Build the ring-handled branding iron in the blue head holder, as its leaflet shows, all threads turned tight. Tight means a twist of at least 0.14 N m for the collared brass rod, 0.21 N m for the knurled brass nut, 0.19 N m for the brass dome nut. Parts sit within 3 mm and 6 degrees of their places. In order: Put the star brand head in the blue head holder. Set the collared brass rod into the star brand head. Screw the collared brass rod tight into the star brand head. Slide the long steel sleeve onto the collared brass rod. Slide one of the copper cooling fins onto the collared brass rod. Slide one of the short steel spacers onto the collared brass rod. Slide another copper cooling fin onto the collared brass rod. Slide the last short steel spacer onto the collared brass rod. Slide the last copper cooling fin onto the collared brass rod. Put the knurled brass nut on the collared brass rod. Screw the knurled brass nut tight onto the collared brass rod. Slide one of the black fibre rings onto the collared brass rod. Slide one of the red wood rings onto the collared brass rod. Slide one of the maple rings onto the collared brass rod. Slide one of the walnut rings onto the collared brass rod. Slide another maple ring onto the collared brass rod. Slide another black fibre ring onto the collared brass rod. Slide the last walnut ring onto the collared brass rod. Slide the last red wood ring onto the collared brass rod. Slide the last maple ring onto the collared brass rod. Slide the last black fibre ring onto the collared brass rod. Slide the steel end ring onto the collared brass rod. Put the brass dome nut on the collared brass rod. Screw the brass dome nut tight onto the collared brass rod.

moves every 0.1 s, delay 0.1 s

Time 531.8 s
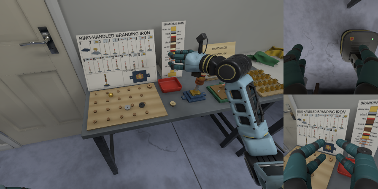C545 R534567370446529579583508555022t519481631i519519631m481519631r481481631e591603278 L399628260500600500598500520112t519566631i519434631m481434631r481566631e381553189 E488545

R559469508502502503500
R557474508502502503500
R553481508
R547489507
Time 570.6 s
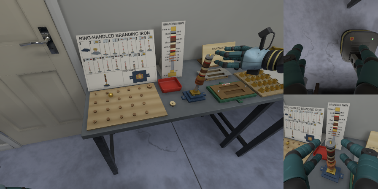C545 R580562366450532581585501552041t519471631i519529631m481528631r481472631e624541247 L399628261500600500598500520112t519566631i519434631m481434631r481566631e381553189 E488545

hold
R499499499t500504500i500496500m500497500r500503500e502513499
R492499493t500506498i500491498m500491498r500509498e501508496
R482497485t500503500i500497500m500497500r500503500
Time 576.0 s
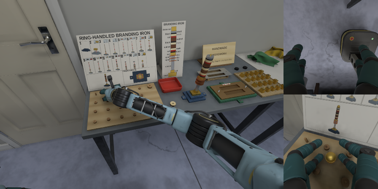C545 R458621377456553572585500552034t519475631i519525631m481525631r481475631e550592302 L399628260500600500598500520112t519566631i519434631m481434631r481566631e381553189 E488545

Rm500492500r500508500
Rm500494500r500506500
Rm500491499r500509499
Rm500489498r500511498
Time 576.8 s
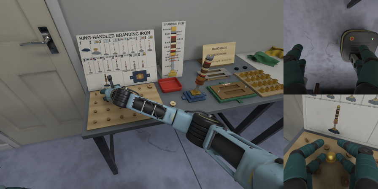C545 R458621377456553572585500552026t519479631i519521631m481519633r481482633e550592302 L399628260500600500598500520112t519566631i519434631m481434631r481566631e381553189 E488545

R501493499
R501486500e502493505
R501481500
R501482499
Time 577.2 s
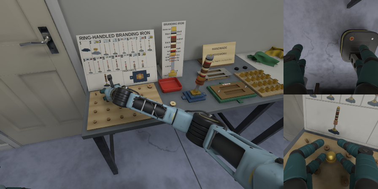C545 R458619377456553572585500552026t519479631i519521631m481519633r481482633e550592303 L399628260500600500598500520112t519566631i519434631m481434631r481566631e381553189 E488545

R501488499
R501493499
hold
R501498499
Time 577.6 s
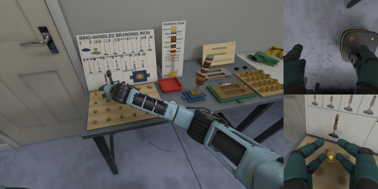C545 R458615377456553572585500552026t519479631i519521631m481519633r481482633e551590304 L399628260500600500598500520112t519566631i519434631m481434631r481566631e381553188 E488545

hold
hold
R501498499 L501498499
R501495499e500494500 L501495499e499495501
R501489499e500489500 L501489499e499490501
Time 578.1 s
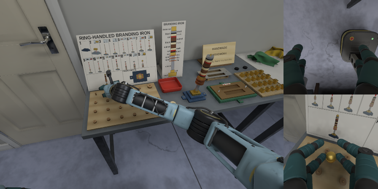C545 R458614377456553572585500552026t519479631i519521631m481519633r481482633e551590304 L399628260500600500598500520112t519566631i519434631m481434631r481566631e381553188 E488545

R501482499e500482500 L501483499e499483501
R501476499e499477500 L501477500e499478501
R501471499e499473501 L501471500e500474501
R501468499e499472501 L501467499e500473500
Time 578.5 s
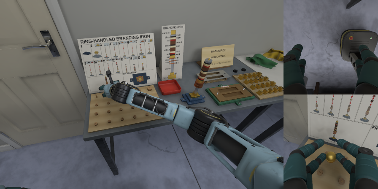C545 R458614377456553572585500552026t519479631i519521631m481519633r481482633e551590304 L399628260500600500598500520112t519566631i519434631m481434631r481566631e381553188 E488545

R502468499e500472501 L501468499e500473499
R502470500e499473500 L501470499e500474500
R501471500e499473500 L501472499e499473501
R501474499e499474500 L501474499e499474501
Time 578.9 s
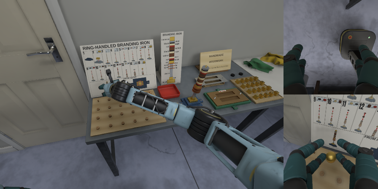C545 R458613377456553572585500552026t519479631i519521631m481519633r481482633e551590304 L399626260500600500598500520112t519566631i519434631m481434631r481566631e382554188 E488545

R501473499e499474500 L501474499e499474501
R501473499e500473500 L501473499e500474501
R501473499e499473500 L501473499e499474501
R501473499e499473500 L501473499e499474501
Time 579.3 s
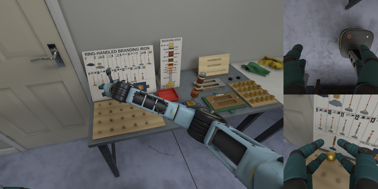C545 R458613377456553572585500552026t519479631i519521631m481519633r481482633e551590304 L399626260500600500598500520112t519566631i519434631m481434631r481566631e382554188 E488545

R501472499e499473500 L501473499e499474501
R501473499e499473500 L501474500e499473502
R502473499e499473500 L501473500e499473502
R502472499e500473500 L501472499e499473501
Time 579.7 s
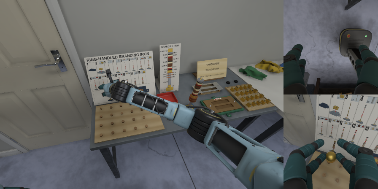C545 R458613377456553572585500552026t519479631i519521631m481519633r481482633e551589304 L399626260500600500598500520112t519566631i519434631m481434631r481566631e382553188 E488545

R502472499e499473500 L501472499e500473501
R501471499e499472500 L502472499e500473501
R501471499e499472500 L502472499e499472501
R501472499e499472500 L501472499e499472501
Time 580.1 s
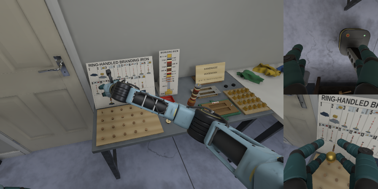C545 R458613377456553572585500552026t519479631i519521631m481519633r481482633e551591304 L399626260500600500598500520112t519566631i519434631m481434631r481566631e382554188 E488545

R501473499e499472500 L501473499e499472501
R501476499e499473500 L501476499e499473502
R501480499e499476499 L501480499e498475503
R502486499e499483499 L501486499e499482503
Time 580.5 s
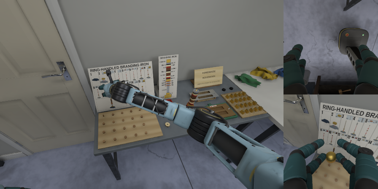C545 R458613377456553572585500552026t519479631i519521631m481519633r481482633e551591304 L399627260500600500598500520112t519566631i519434631m481434631r481566631e382554188 E488545

hold
hold
hold
R503498499500499500500
R513497499500498500500
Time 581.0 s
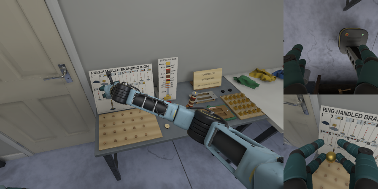C545 R458615377456553572585500552026t519479631i519521631m481519633r481482633e551590304 L399628260500600500598500520112t519566631i519434631m481434631r481566631e381553188 E488545

R525497500500496500500
R542496500500494500500
R555495501500493500500e556496498
R564494501500492500500e564491495
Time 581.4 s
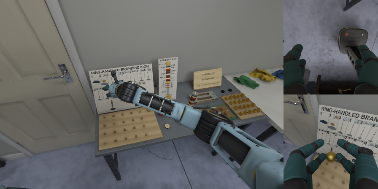C545 R465614377453553570583500556026t519479631i519521631m481519633r481482633e559590304 L399628260500600500598500520112t519566631i519434631m481434631r481566631e382553188 E488545

R567494501500491501500e566486492
R568495500500490501500e565482488
R568495500499490501500e562477485
R568494500499490500500e558473482
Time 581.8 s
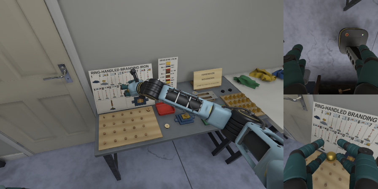C545 R483612377447553566578500562026t519479631i519521631m481519633r481482633e580587301 L399628260500600500598500520112t519566631i519434631m481434631r481566631e381553188 E488545

R568494501500490500500e552470480
R568494501500490500500e547468478
R569494501500491500500
R569494501500491501500
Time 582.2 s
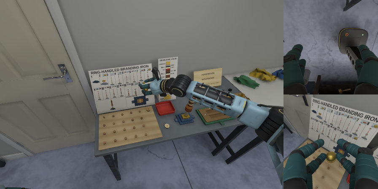C545 R508611377439553559569500572026t519479631i519521631m481519633r481482633e599577294 L399628260500600500598500520112t519566631i519434631m481434631r481566631e381553188 E488545

R569494501500491501500
R569493502500491501500
R568493501500490501500
R567493501500490501500
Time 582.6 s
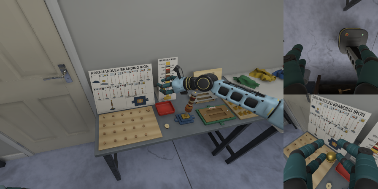C545 R531610377433553552562500579026t519479631i519521631m481519633r481482633e610570286 L399628260500600500598500520112t519566631i519434631m481434631r481566631e381553188 E488545

R565493501501490501500
R561494500501492501500
R555496500501494501500
R547499499
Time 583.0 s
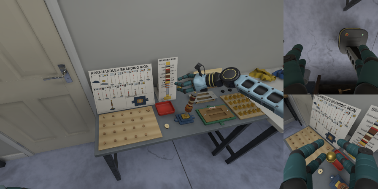C545 R553608377428552545553500585026t519479631i519521631m481519633r481482633e614569280 L399628260500600500598500520112t519566631i519434631m481434631r481566631e381553189 E488545

R541501500
R535504500
R529506500
R520510499
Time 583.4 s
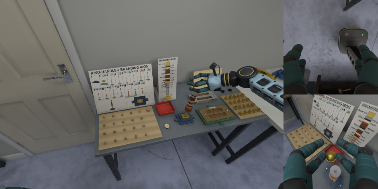C545 R567608378426552543550500587026t519479631i519521631m481519633r481482633e615568279 L399628260500600500598500520112t519566631i519434631m481434631r481566631e381553189 E488545

R511511499
R504508499
hold
hold
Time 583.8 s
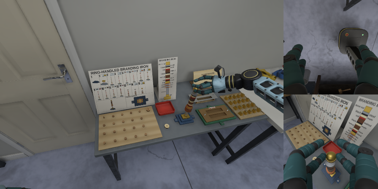C545 R573612378426552543550500587026t519479631i519521631m481519633r481482633e614570279 L399628260500600500598500520112t519566631i519434631m481434631r481566631e381553189 E488545

hold
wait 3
R499499498
hold
hold
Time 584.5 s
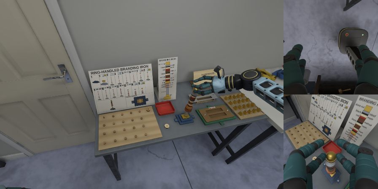C545 R572612377426552543550501586026t519479631i519521631m481519633r481482633e614570279 L399628260500600500598500520112t519566631i519434631m481434631r481566631e381553189 E488545

hold
R501501498
R501502497
hold
hold
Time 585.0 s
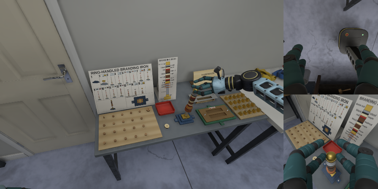C545 R573613377426552543550501586026t519479631i519521631m481519633r481482633e614570278 L399628260500600500598500520112t519566631i519434631m481434631r481566631e381553189 E488545

hold
R500500498500500498500
R500501497500500497500
R500502498500500497500
R501502498
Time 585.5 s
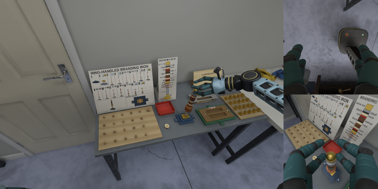C545 R573613377427553543550500586026t519479631i519521631m481519633r481482633e615569278 L399628260500600500598500520112t519566631i519434631m481434631r481566631e381553189 E488545

R500504499
R500505499
hold
hold
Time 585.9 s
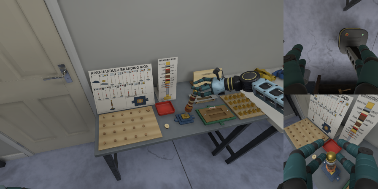C545 R573615377428554543550499586026t519479631i519521631m481519633r481482633e615570278 L399628260500600500598500520112t519566631i519434631m481434631r481566631e381553189 E488545

hold
R501499498500510500500
R501498498500519500500
R501498497500526500500
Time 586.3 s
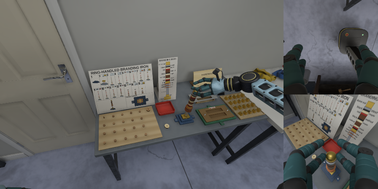C545 R573615377429554544552499585026t519479631i519521631m481519633r481482633e615569277 L399628260500600500598500520112t519566631i519434631m481434631r481566631e381553189 E488545

R500498497500528500500
R500499497500529499500
R500499498500528499500
R499499498501525500500
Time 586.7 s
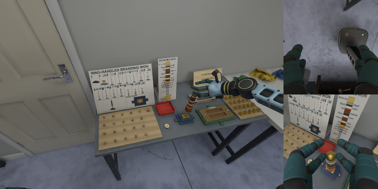C545 R574615377447555564576499564026t519479631i519521631m481519633r481482633e620562271 L399628261500600500598500520112t519566631i519434631m481434631r481566631e381553189 E488545

R498499498501521501500
R498499498501519502500
R499499499501519501500
R500499500501520501500
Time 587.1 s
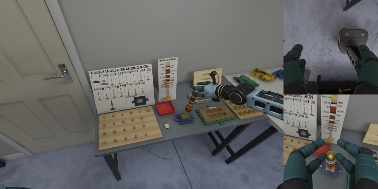C545 R573615377465555576591499542026t519479631i519521631m481519633r481482633e621559269 L399628261500600500598500520112t519566631i519434631m481434631r481566631e381553189 E488545

R500500501501521500500
R501501501501522500500
R501500501501517500500
hold
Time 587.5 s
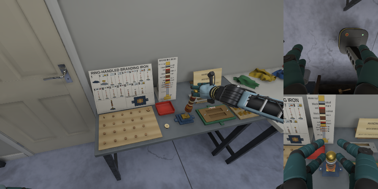C545 R573615377483555582598499521026t519479631i519521631m481519633r481482633e620561270 L399628261500600500598500520112t519566631i519434631m481434631r481566631e381553189 E488545

hold
hold
hold
Rm500497498r500502498
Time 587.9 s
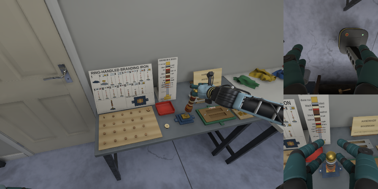C545 R573615377490554583599499512026t519479631i519521631m481519633r481482633e620563271 L399628261500600500598500520112t519566631i519434631m481434631r481566631e381553189 E488545

R501500499500499500500m500499499r500501499
Rt500499500i500501500m500501500r500499500
R501500499499497500500t500497500i500503500m500503500r500498500
R501499499495488497500t500494500i500506500m500505500r500496500
R501498500491479495500t500496500i500504500m500509499r500491499
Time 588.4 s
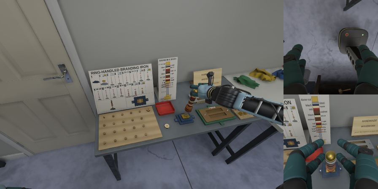C545 R573615377489555583599499514028t519478631i519522631m481520633r481480633e620562271 L399628261500600500598500520112t519566631i519434631m481434631r481566631e381553189 E488545

R501497501488471494500m500506499r500493499
R500496502487467494500m500502499r500497499
R497495502487465494500
R495496502486459491500m500499499r500502499e486512526
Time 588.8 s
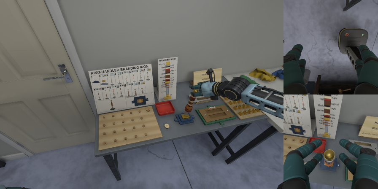C545 R574616378472566570591496540036t519474631i519526631m481527632r481473632e620561272 L399628261500600500598500520112t519566631i519434631m481434631r481566631e381553189 E488545

R493497501484450487500e474517543
R491498500484442482500
R489499497486438478500
R490501495490438474500
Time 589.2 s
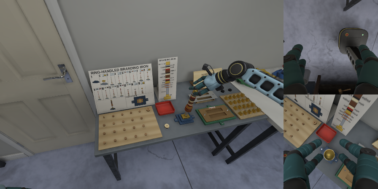C545 R572616378455582536557496582036t519474631i519526631m481526631r481474631e612566284 L399628261500600500598500520112t519566631i519434631m481434631r481566631e381553189 E488545

R492501493494439472500
R495502491500439471500
R497502490505439471500
R500503489509439474500e493491507
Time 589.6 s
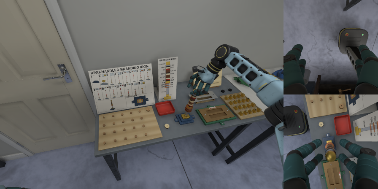C545 R570617375469595500487496599036t519474631i519526631m481526631r481474631e598566299 L399628260500600500598500520112t519566631i519434631m481434631r481566631e381553188 E488545

R503504490510438478500
R507503491509437485500
R508502493505435492500
R510500495502434497500
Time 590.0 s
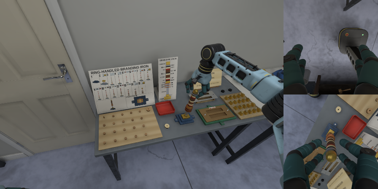C545 R571618372497600499424498565036t519474631i519526631m481526631r481474631e597564300 L399628260500600500598500520112t519566631i519434631m481434631r481566631e381553188 E488545

R510500497500433499500
R511500499500433500500
R511500500500433500500
R510499502500432500500e500495501
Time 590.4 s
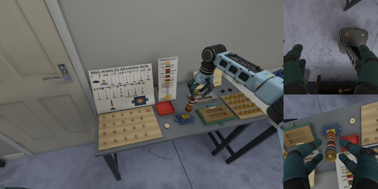C545 R574618371500600500400500492036t519474631i519526631m481526631r481474631e599564299 L399628260500600500598500520112t519566631i519434631m481434631r481566631e381553188 E488545

R509499505500432500500
R508499507500434500500
R506499507500436500500
R504499507500445500500
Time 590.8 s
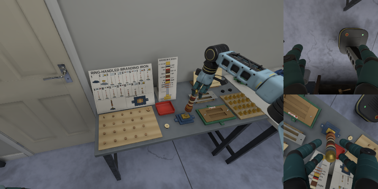C545 R577618373500600500436500423036t519474631i519526631m481526631r481474631e598562300 L399628260500600500598500520112t519566631i519434631m481434631r481566631e381553188 E488545

R503499505500456500500
R502499503501471500500
hold
hold
